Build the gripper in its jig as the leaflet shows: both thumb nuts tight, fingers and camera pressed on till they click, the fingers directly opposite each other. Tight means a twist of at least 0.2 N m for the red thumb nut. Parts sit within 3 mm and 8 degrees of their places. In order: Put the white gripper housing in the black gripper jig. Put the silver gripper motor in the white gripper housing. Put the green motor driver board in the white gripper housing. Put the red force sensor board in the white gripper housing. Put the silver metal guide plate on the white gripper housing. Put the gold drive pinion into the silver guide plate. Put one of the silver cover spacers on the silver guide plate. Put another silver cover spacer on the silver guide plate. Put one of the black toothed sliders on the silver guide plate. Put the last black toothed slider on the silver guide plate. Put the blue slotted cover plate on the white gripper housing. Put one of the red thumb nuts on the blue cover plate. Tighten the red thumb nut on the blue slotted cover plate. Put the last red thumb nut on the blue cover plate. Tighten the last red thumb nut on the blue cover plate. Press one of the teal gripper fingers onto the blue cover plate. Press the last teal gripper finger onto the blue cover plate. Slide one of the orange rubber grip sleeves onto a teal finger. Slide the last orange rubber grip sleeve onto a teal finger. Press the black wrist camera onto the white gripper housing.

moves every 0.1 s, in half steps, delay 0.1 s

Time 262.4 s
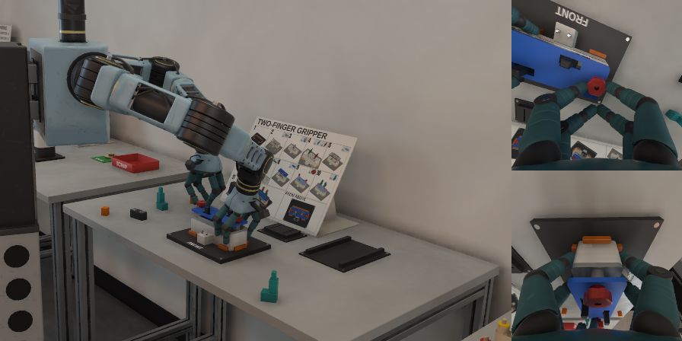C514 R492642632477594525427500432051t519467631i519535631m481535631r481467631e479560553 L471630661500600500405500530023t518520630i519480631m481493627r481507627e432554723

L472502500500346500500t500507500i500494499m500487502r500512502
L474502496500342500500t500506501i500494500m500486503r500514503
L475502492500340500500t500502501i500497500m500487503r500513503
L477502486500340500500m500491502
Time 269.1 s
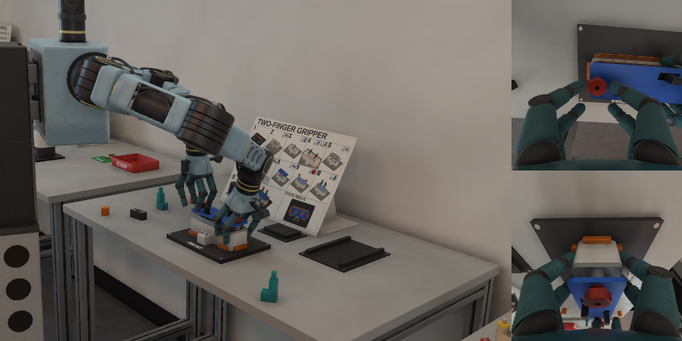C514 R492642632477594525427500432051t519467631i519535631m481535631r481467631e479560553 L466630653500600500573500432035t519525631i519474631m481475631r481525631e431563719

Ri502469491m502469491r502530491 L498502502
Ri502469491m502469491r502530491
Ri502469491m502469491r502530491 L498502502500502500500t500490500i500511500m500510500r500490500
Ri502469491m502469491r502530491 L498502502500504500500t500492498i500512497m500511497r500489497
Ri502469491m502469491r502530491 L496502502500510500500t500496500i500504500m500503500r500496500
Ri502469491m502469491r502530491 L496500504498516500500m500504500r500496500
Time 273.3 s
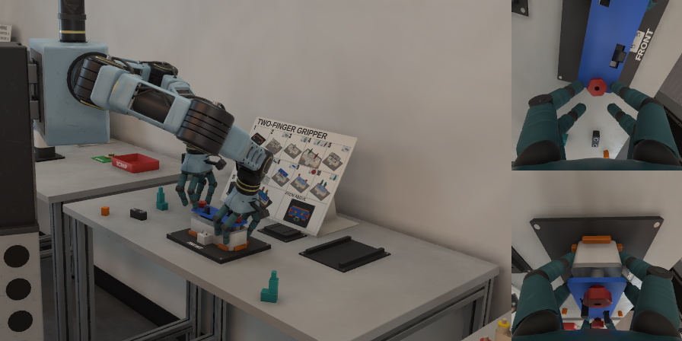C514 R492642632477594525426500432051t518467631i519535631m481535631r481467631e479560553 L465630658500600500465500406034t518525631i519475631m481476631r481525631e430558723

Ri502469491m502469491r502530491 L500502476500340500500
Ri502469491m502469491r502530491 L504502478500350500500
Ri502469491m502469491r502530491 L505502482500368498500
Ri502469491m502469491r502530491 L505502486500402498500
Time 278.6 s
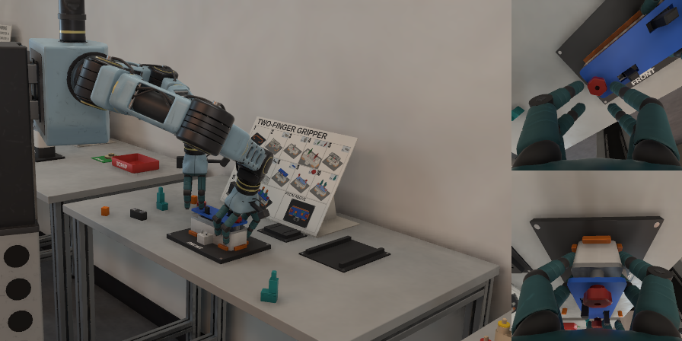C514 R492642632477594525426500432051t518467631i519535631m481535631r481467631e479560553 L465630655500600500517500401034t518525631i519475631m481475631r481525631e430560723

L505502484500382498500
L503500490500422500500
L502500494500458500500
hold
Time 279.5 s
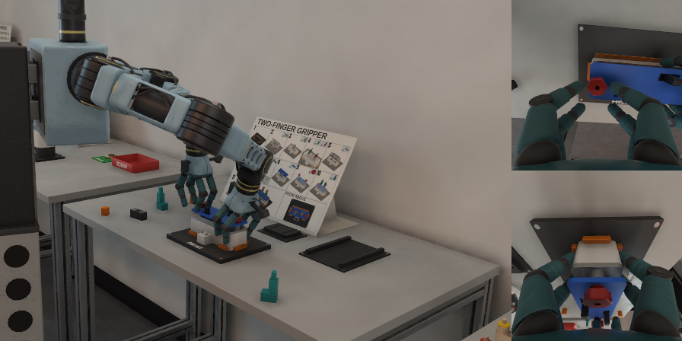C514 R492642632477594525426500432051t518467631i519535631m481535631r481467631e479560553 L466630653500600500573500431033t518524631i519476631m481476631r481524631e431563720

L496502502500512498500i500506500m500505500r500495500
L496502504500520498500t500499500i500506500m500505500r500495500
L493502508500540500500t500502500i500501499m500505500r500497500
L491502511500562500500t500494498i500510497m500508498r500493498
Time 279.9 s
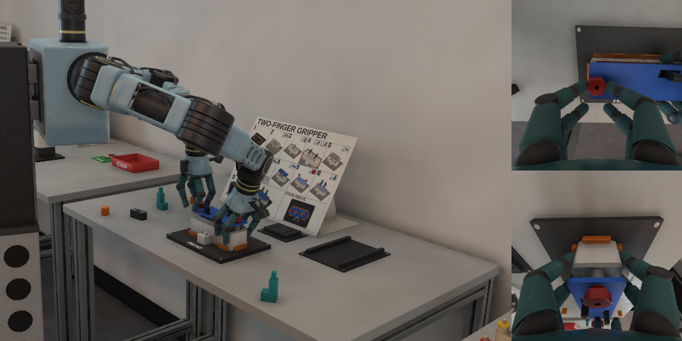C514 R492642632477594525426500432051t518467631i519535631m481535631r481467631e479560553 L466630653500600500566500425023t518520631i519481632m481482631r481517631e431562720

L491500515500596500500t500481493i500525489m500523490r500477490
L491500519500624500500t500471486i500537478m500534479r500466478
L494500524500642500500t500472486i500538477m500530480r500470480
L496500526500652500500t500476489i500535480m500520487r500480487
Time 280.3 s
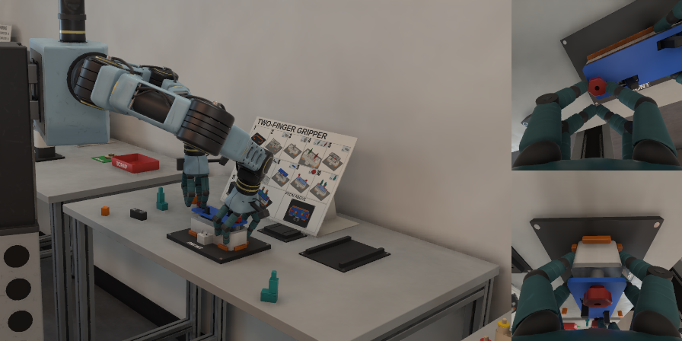C514 R492642632477594525426500432051t518467631i519535631m481535631r481467631e479560553 L465630655500600500514500401019t518517630i519483631m481494627r481504626e431560722

L502500526500654500500t500478490i500532482m500517489r500483489
L506500525500656500500t500480491i500530484m500515491r500485491
L512500521500656500500t500480492i500529485m500514492r500486492
L517500519500658500500t500481492m500514492r500487492
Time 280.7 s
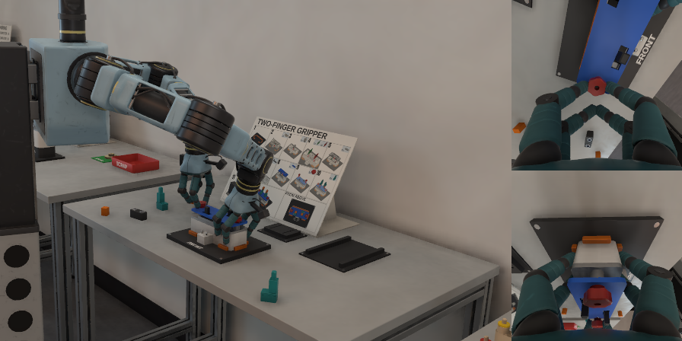C514 R492642632477594525426500432051t518467631i519535631m481535631r481467631e479560553 L466630659500600500436500423019t519518630i519482631m481494627r481505626e430557724

L519500513500658500500i500528486m500513493r500487493
L521500510500656500500
L522500504500656500500t500482493r500487493
L522500500500654500500i500527487m500512493
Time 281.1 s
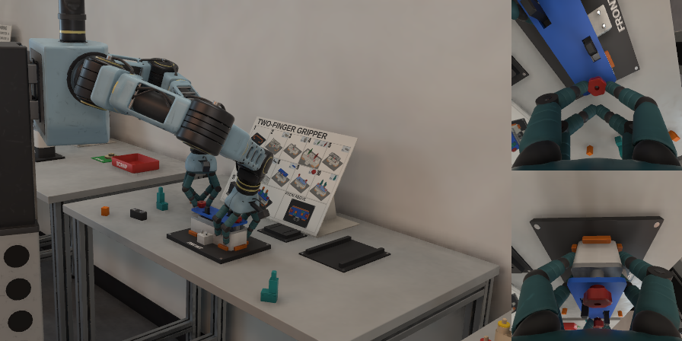C514 R492642632477594525426500432051t518467631i519535631m481535631r481467631e479560553 L469630661500600500401500485019t519518630i519482631m481494627r481505627e431555724

L518500495500638498500r500488493
L514500495500616498500
L508500497500578500500
L502500498
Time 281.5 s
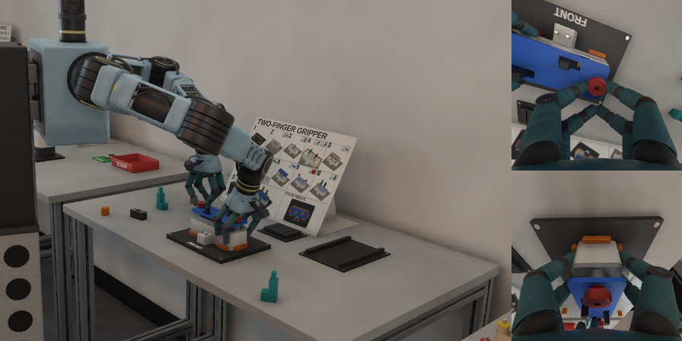C514 R492642632477594525426500432051t518467631i519535631m481535631r481467631e479560553 L472630660500600500416500554019t519518631i519482631m481494627r481505627e432554722

hold
hold
hold
hold
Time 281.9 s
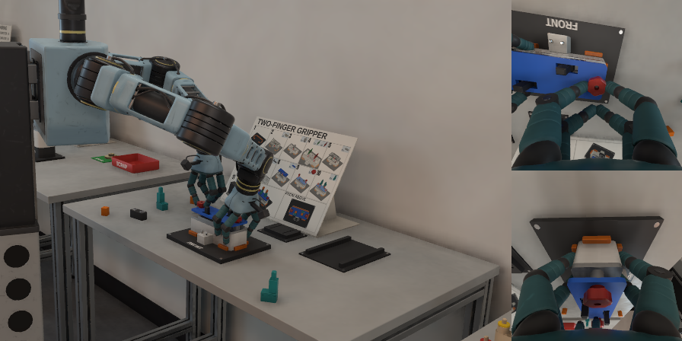C514 R492642632477594525426500432051t518467631i519535631m481535631r481467631e479560553 L472630660500600500423500564019t519518631i519482631m481494627r481505627e432553721

L494500504500474500500t500487495i500521491m500509495r500491495
L489500507500444500500t500496499i500507498m500503499r500497499
L483500509500404500500t500501500i500499500m500499500r500501500
L477500508500374500500t500503500i500497500m500497500r500503500
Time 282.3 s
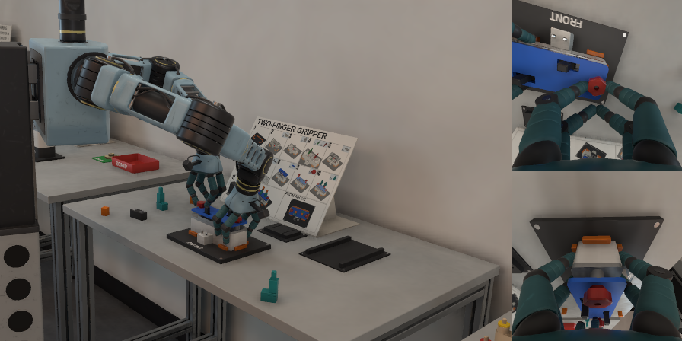C514 R492642632477594525426500432051t518467631i519535631m481535631r481467631e479560553 L472630660500600500414500551021t519518631i519481631m481493627r481505627e432553722

L474502504500352500500t500505500i500495500m500495500r500505500
L472502500500344500500t500508500i500494499m500488502r500513502
L474502494500340498500t500505500m500487503r500515503
L475500490500338498500t500502500i500498499m500488503r500513503
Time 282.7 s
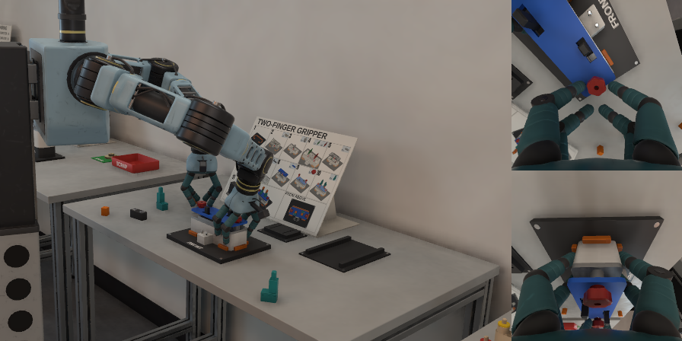C514 R492642632477594525426500432051t518467631i519535631m481535631r481467631e479560553 L468630661500600500403500478033t519525631i519476631m481486628r481513628e431555724

L477502486500338500500m500492502r500509502
L481502483498338500500
L486502479498338500500m500497501r500503501
L490500475500338500500
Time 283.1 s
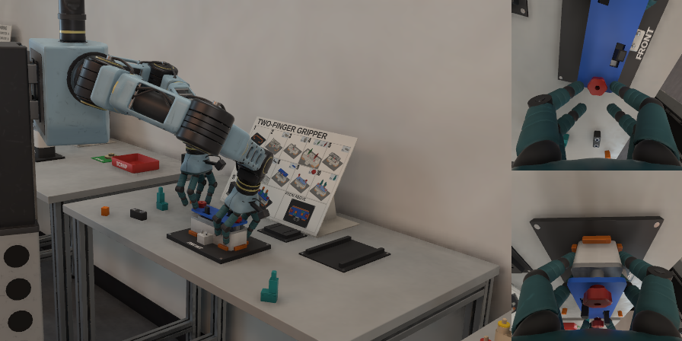C514 R492642632477594525426500432051t518467631i519535631m481535631r481467631e479560553 L465630658500600500454500411034t519525631i519475631m481476631r481524630e430557724

L496500476500340500500
L500502476500342500500e505514480
L503502480500358500500
L505502484500382498500
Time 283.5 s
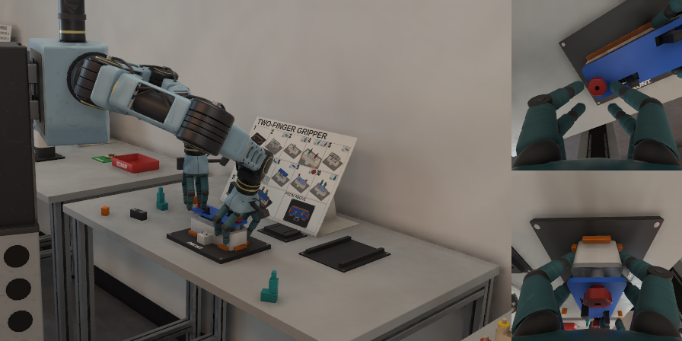C514 R492642632477594525426500432051t518467631i519535631m481535631r481467631e479560553 L465630654500600500545500411034t519525631i519475631m481475631r481525631e431561721

L503502490500420498500
L500500494
L500500498500482500500
hold
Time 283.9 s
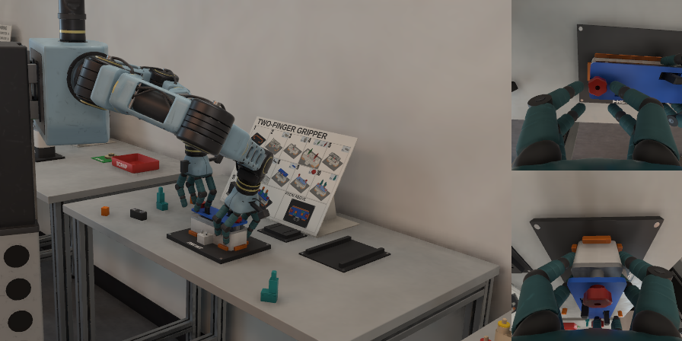C514 R492642632477594525426500432051t518467631i519535631m481535631r481467631e479560553 L466630653500600500573500432034t519525631i519475631m481475631r481525631e431562720

hold
hold
L496502502500504500500t500495500i500505500m500506500r500494500
L496502502500508500500t500497500i500503500m500505499r500496499
L496502504500514500500t500488496i500519494m500520493r500481493
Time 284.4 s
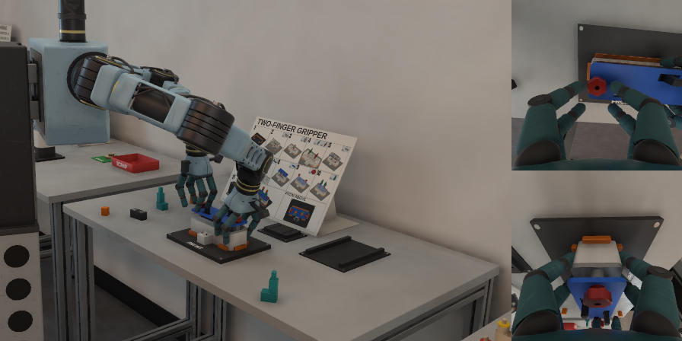C514 R492642632477594525426500432051t518467631i519535631m481535631r481467631e479560553 L466630653500600500573500432033t519524631i519475631m481476631r481524631e431562720

L496500504500520500500t500496500i500504500m500505500r500496500
L493500508500540500500t500502501i500502501m500502501r500498501
L493500510500564500500i500496501m500498503r500502503
L491502515500598500500t500494498i500509497m500507498r500493498
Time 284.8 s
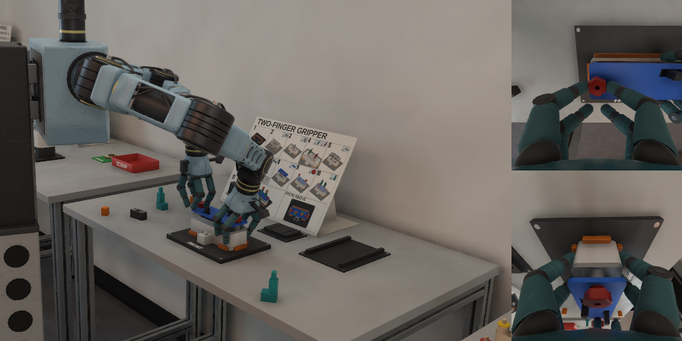C514 R492642632477594525426500432051t518467631i519535631m481535631r481467631e479560553 L466630653500600500566500425023t519520631i519481630m481486630r481515629e431561720

L491502519500626500500t500480492i500528487m500526486r500474487
L494502524500644500500t500470485i500541474m500538473r500462474
L498500526500654500500t500471485i500541473m500533475r500468476
L504500524500658500500i500540474m500529479r500472480
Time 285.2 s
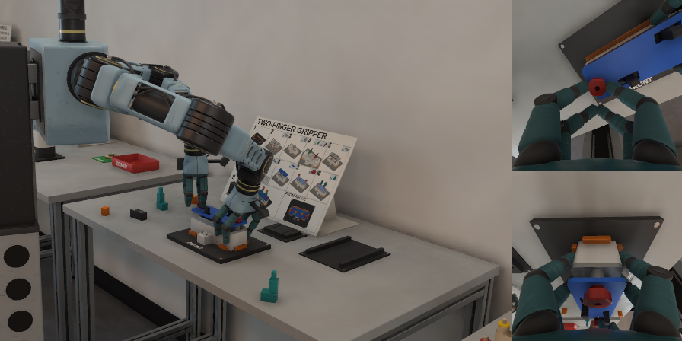C514 R492642632477594525426500432051t518467631i519535631m481535631r481467631e479560553 L465630656500600500513500401019t519518630i519483630m481495626r481506626e431559722

L508500525500660500500t500473486i500539475m500527480
L512500521500660500500t500474487i500538476m500526481r500473481
L515500517500658500500i500537477m500526482r500474482
L519500513500658500500t499475488m500525482r500475483
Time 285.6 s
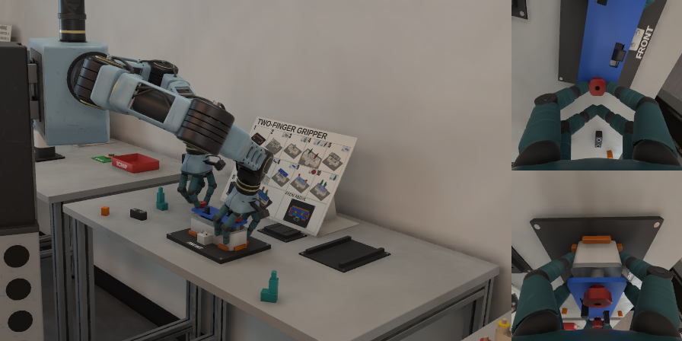C514 R492642632477594525426500432051t518467631i519535631m481535631r481467631e479560553 L466630659500600500434500425019t519518630i519483630m481496626r481506626e430556724

L521500510500660500500i500536478m500525483
L522500504500660500500
L522500500500656500500
L518500495500640500500
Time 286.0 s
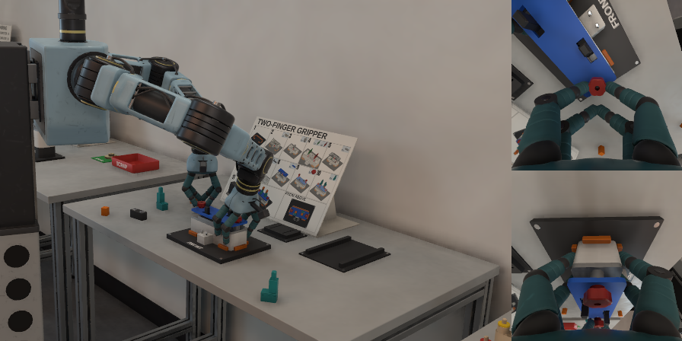C514 R492642632477594525426500432051t518467631i519535631m481535631r481467631e479560553 L470630661500600500400500500019t518518630i519483630m481496627r481506627e431554723

L514500495500618500500t500476489i500535479m500524483r500476484
L508500497500580500500
hold
Lm500523484
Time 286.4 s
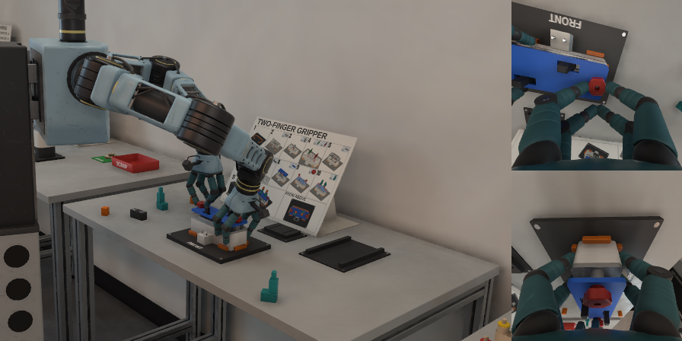C514 R492642632477594525426500432051t518467631i519535631m481535631r481467631e479560553 L473630660500600500424500565019t519518630i519483630m481496627r481506627e432553721

Lt500477490i500535480r500477485
hold
hold
L494500506500472500500t500483493i500527486m500518489r500482489
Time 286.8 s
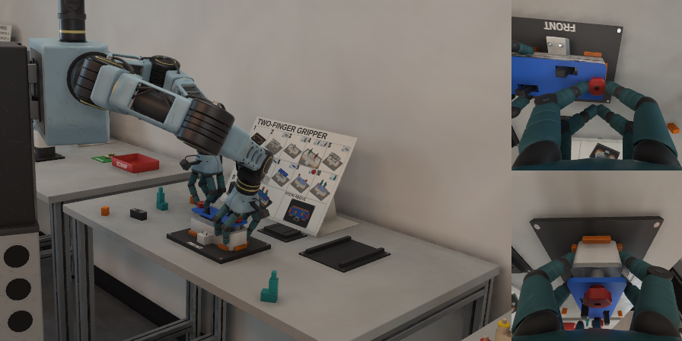C514 R492642632477594525426500432051t518467631i519535631m481535631r481467631e479560553 L473630660500600500427500569019t519518630i519483630m481496627r481506627e432553721

L489502507500442500500t500494498i500510497m500506497r500494497
L483502511500400500500t500501500i500499500m500499500r500501500
L477502510500370500500t500503500i500497500m500497500r500503500
L473502508500350500500t500505500i500495500m500495500r500505500
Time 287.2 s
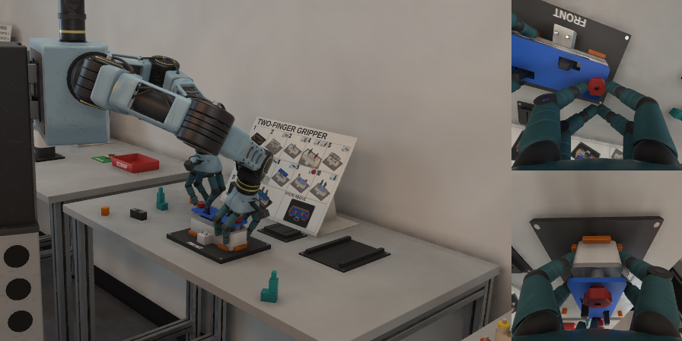C514 R492642632477594525426500432051t518467631i519535631m481535631r481467631e479560553 L471630660500600500409500542022t519519630i519481631m481494627r481507627e432553722

L472502502500340500500t500507500i500494500m500486502r500512502
L472500494500338500500t500505501i500494500m500485503r500513503
L475500490500336500500t500502501i500498500m500487503r500512503
L477500484500336500500m500491502r500508502
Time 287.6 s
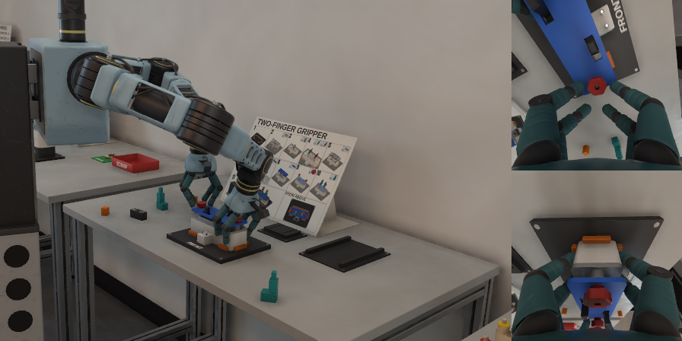C514 R492642632477594525426500432051t518467631i519535631m481535631r481467631e479560553 L467630660500600500413500451035t519526631i519474631m481480630r481520630e431555724

L479502482500336500500
L486502479500336500500m500497501r500503501
L490502477500336500500
L496502476500336500500
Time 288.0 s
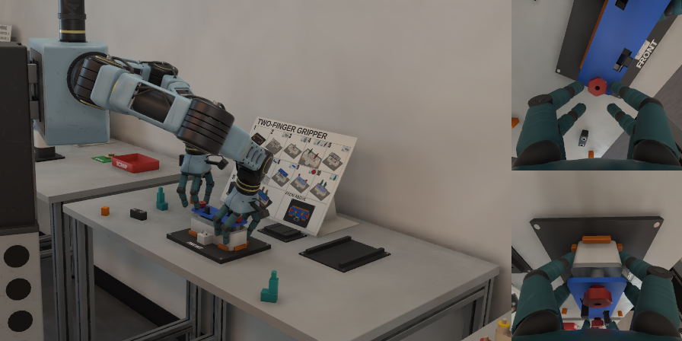C514 R492642632477594525426500432051t518467631i519535631m481535631r481467631e479560553 L465630658500600500472500404034t519525631i519475631m481476631r481524631e430557724

L500502476500338498500
L504500478500354498500
L505500482500378498500
L503500490500420500500
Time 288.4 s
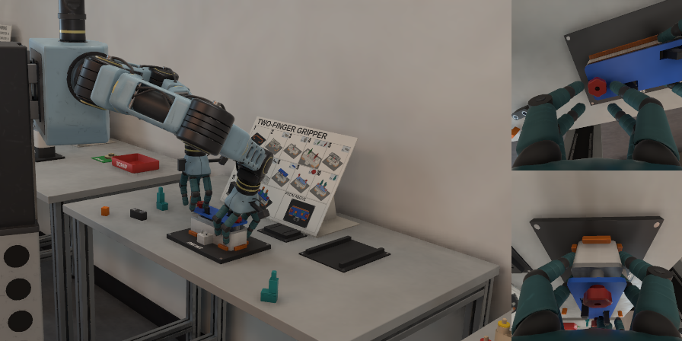C514 R492642632477594525426500432051t518467631i519535631m481535631r481467631e479560553 L466630654500600500559500419034t519525631i519475631m481475631r481525631e431561720

L500502494500456500500
hold
hold
hold
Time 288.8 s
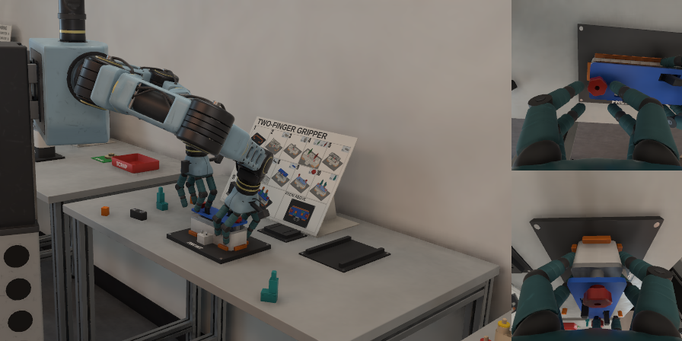C514 R492642632477594525426500432051t518467631i519535631m481535631r481467631e479560553 L466630653500600500573500432034t519525631i519475631m481475631r481525631e431562720

hold
L498500502500504500500t500494500i500505500m500506500r500494500
L498500502500508500500t500497499i500503499m500504499r500496499
L498500504500514500500t500487496i500519494m500520493r500480493
Rt501519495i499469491m499469490r499530491 L496500504500520500500t500495500i500504500m500505500r500495500
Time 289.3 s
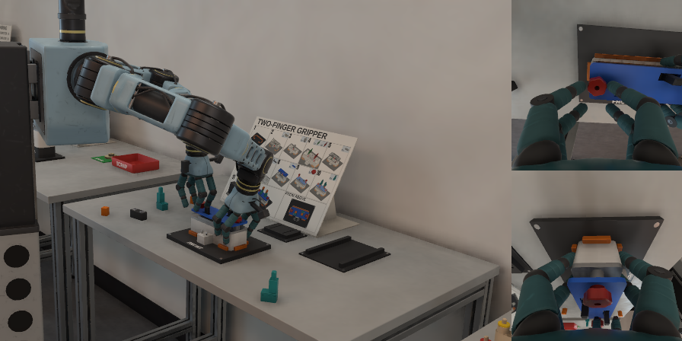C514 R492642632477594525426500432051t518467631i519535631m481535631r481467631e479560553 L466630653500600500572500430027t519521631i519478630m481479631r481521631e431562720

Ri499469491m499469490r499530491 L494500506500540500500t500502501i500497501
Ri499469491m499469491r499530491 L491500509500564500500t500500501i500500501m500497502r500503502
Ri499468491m499469491r499530491 L491502515500598500500t500487495i500520492m500517493r500484493
Ri499468491m499469491r499531491 L490502521498628500500t500474487i500537479m500534479r500466479
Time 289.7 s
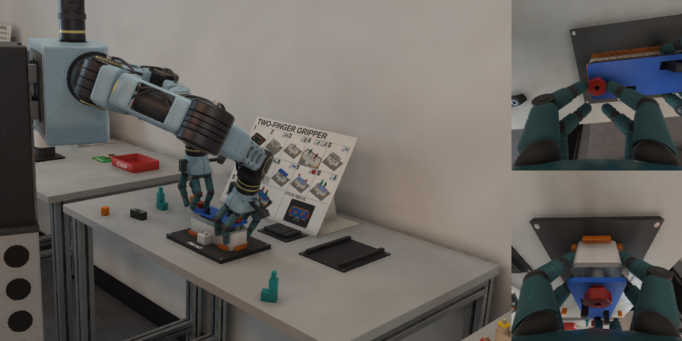C514 R492642632477594525427500432051t519467630i519535631m481535631r481467631e479560553 L466630654500600500548500412022t519519631i519481630m481487629r481513629e431560721

Rt500520496i499468491m499468491r499531491 L494502524498648500500t500470483i500542472m500538472r500462472
Ri499468491m499468491r499531491 L496502526500658500500t499472485i500540474m500528479r500472479
Ri499468491m499468491r499531491 L502500526500660500500t499473486i500539475m500527480r500473480
Ri499468491m499469491r499531491 L506500525500662500500t499474487i500538476m500526481r500474481
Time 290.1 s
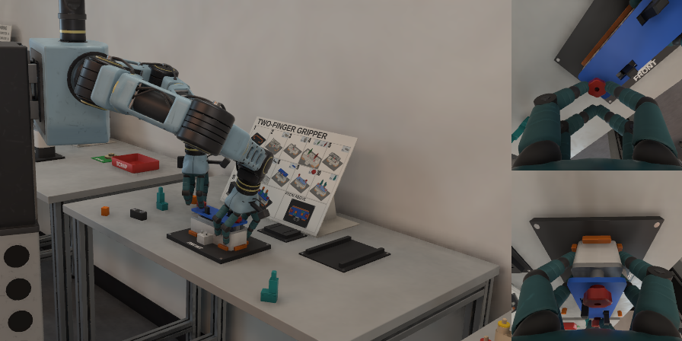C514 R492642632477594525427500432051t519467631i519535631m481535631r481467631e479560553 L465630657500600500470500405018t519517630i519483630m481495626r481505626e431557723

Ri499468491m499469491r499530491 L512500523500662500500i500538477m500526482r500474482
Ri499468491m499469491r499530491 L517500519500662500500t500475488i500537478m500525483r500475483
L519500515500662498500
L521500512500662498500
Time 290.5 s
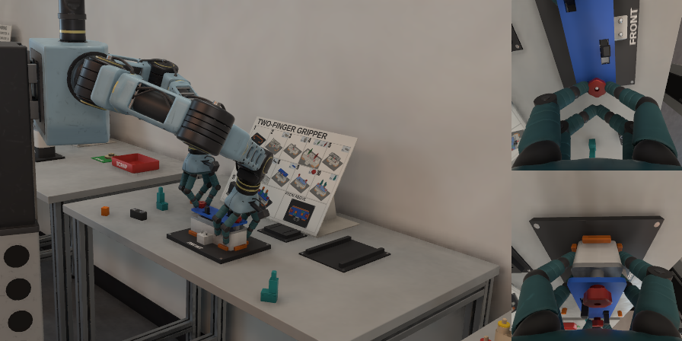C514 R492642632477594525427500432051t519467631i519535631m481535631r481467631e479560553 L467630660500600500412500452018t519517630i519483630m481495626r481505626e431555724

L524500506500660500500t500476489i500536479m500524484r500476484
L524500500500658500500
L520500496500642500500t499477489
L516500495500620498500i500535480m500523485r500477485
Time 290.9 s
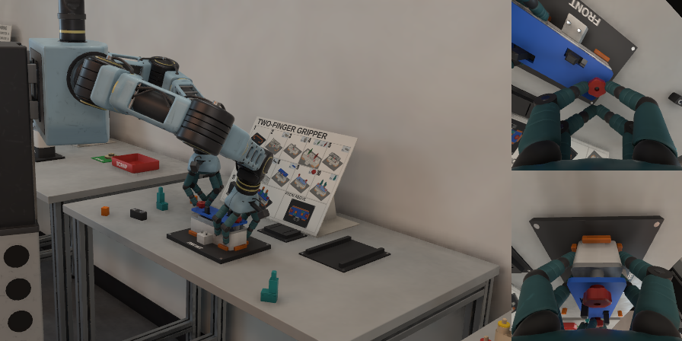C514 R492642632477594525427500432051t519467631i519535631m481534631r481467631e479560553 L471630660500600500406500535019t519517630i519483630m481495626r481505626e431554723

L510502497500580498500
Lt500477490
hold
hold
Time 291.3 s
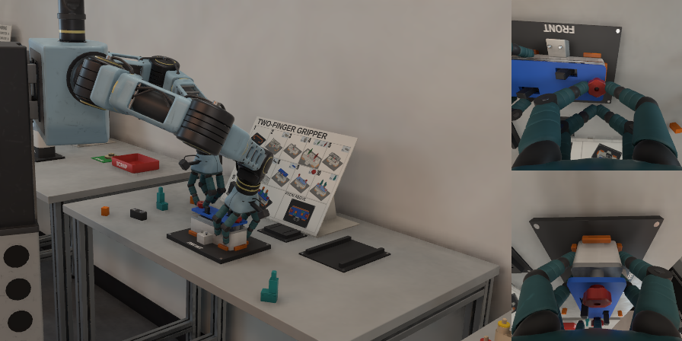C514 R492642632477594525426500432051t519467631i519535631m481534631r481467631e479560553 L473630659500600499430501571019t519517630i519482630m481495627r481505626e432553721

hold
Lt500478490i500534481m500522486r500478486
L500500504500496500500t500483493i500527487m500517490r500483490
L498500506500474500500t500494498i500510497m500506497r500494497
L493500510500446500500t500501500i500499500m500499500r500501500
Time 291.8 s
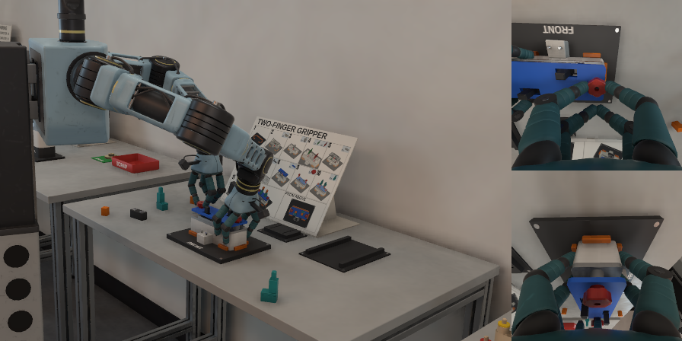C514 R492642632477594525426500432051t519467631i519535631m481535631r481467631e479560553 L473630659500600499429501570020t519518630i519482630m481494627r481505627e432553721

L487502511500406500500t500503500i500497500m500497500r500503500
L481502511500376500500t500505500i500495500m500495500r500505500
L475502506500356500500t499507500i500493500m500487502r500513502
L474502502500348500500t499507501m500486503r500514503
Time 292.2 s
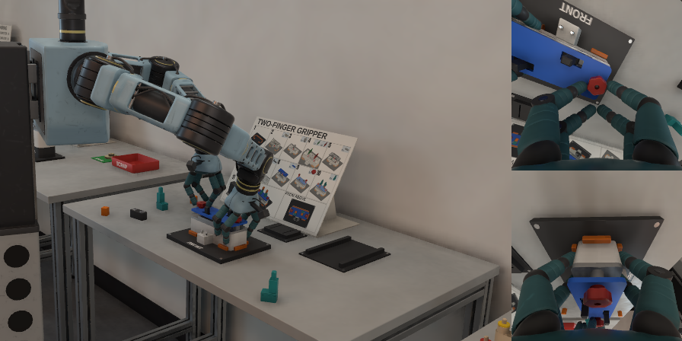C514 R492642632477594525427500432051t519467631i519535631m481535631r481467631e479560553 L471630661500600500402500521030t519523630i519477630m481489627r481511627e431554723

L472500498500344500500t499502501i500498500m500487503r500513503
L474500494500344500500m500492502
L477500490500342500500r500505501
L479502484500344500500m500497501r500503501
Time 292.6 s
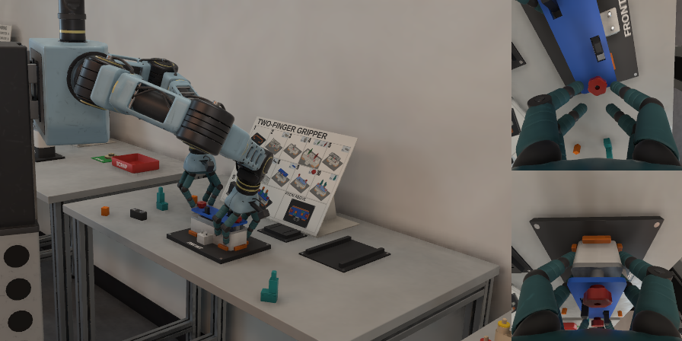C514 R492642632477594525427500432051t519467631i519535631m481535631r481467631e479560553 L467630660500600500419500442035t518525631i519475631m481477630r481523630e430555724

L483502481500344500500
L486502479498346500500
L492502479498362500500e505510486
L495502484500384500500e505508486
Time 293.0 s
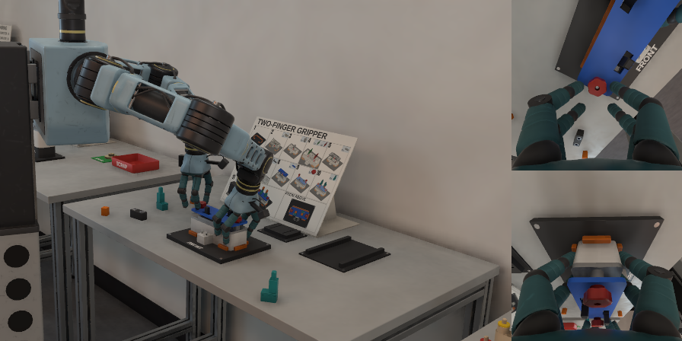C514 R492642632477594525427500432051t519467631i519535631m481535631r481467631e479560553 L465630657500600500487500401034t518525631i519475631m481475631r481525631e430558723

L497502488500422500500
hold
hold
hold
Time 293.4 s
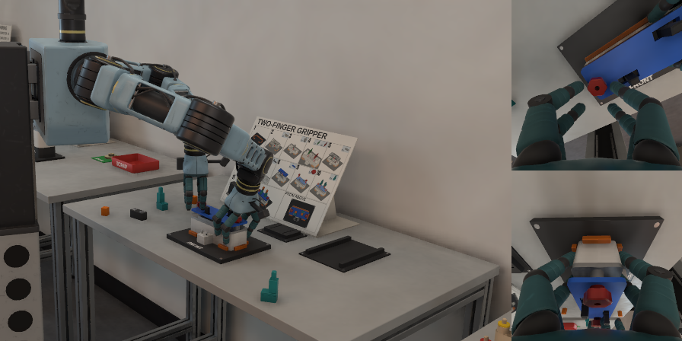C514 R492642632477594525427500432051t519467631i519535631m481535631r481467631e479560553 L465630655500600500520500402034t518525631i519475631m481475631r481525631e431559722

hold
hold
L498500502500504500500t500494500i500505500m500506500r500494500
L498500502500508500500t500497499i500503499m500504499r500496499
L498500502500512500500t500487496i500519494m500520493r500480493
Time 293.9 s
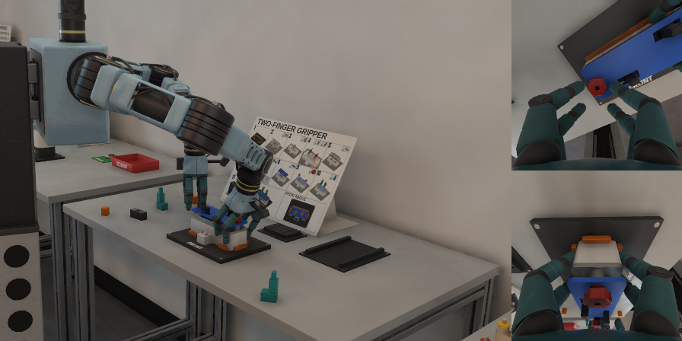C514 R492642632477594525427500432051t519467631i519535631m481535631r481467631e479560553 L465630655500600500519500402028t518522631i519477630m481478631r481522631e431559722

L496502504500520500500t500495500i500504500m500505500r500496500
L496502506500536500500t500502501i500498501r500498501
L497502510500556500500t500502501i500498502m500497503r500503503
L499502514500584500500t500488496i500519494m500515494r500485494
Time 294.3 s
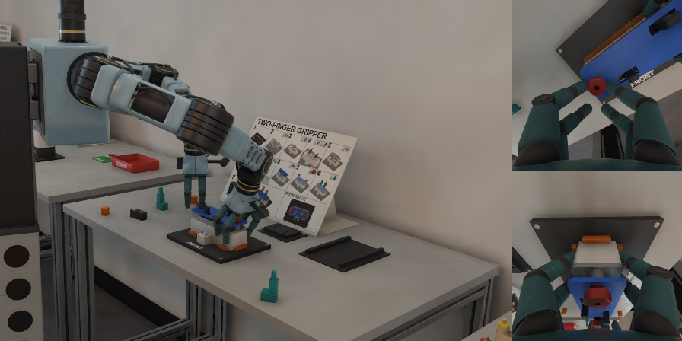C514 R492642632477594525427500432051t519467631i519535631m481535631r481467631e479560553 L465630656500600500503500400025t518521631i519479630m481484630r481516630e431558722

L503500518500608500500t500475488i500536481m500533480r500467480
L504500520500624500500t500470483i500543471m500539471r500461471
L508500521500632500500t500473486i500540474m500528480r500472480
L513500519500634500500t500474487i500539475m500526481r500474482
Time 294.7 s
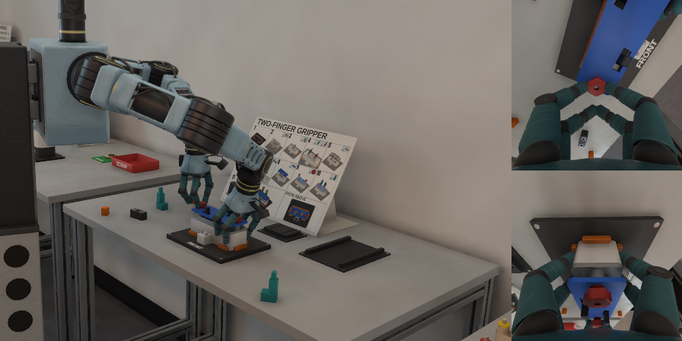C514 R492642632477594525427500432051t519467631i519535631m481535631r481467631e479560553 L466630659500600500446500416019t518517629i519482630m481495626r481505626e431556724

L515500515500636500500t500475488i500538477m500525483r500475483
L517500511500636500500t500476489i500537478r500476484
L517500509498632500500i500536478m500524484
L518500505498620500500t500477489i500536479m500523485r500477485
